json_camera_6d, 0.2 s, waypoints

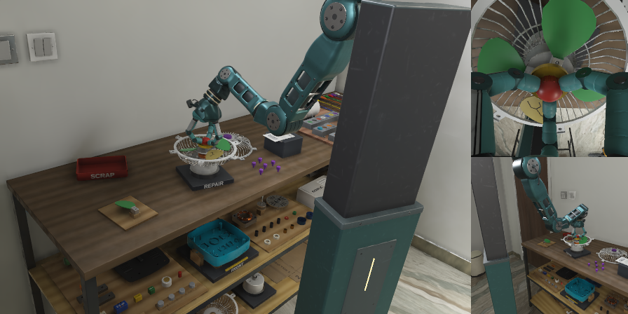R -103 -48 1390, -7 89 44, 96 -6 29, 24, tips 0 -21 135, 18 11 136, -17 10 136. Base. Camera 1530, 7 -90 -44
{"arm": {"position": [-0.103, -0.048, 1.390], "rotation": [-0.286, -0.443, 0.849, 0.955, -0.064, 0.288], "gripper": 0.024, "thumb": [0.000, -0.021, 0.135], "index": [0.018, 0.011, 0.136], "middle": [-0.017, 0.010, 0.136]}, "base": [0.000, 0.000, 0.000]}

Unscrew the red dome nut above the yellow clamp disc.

{"arm": {"position": [-0.104, -0.049, 1.390], "rotation": [-0.567, -0.402, 0.719, 0.820, -0.197, 0.537], "gripper": 0.009, "thumb": [0.000, -0.011, 0.128], "index": [0.002, 0.002, 0.125], "middle": [-0.001, 0.000, 0.124]}, "base": [0.000, 0.000, 0.000]}
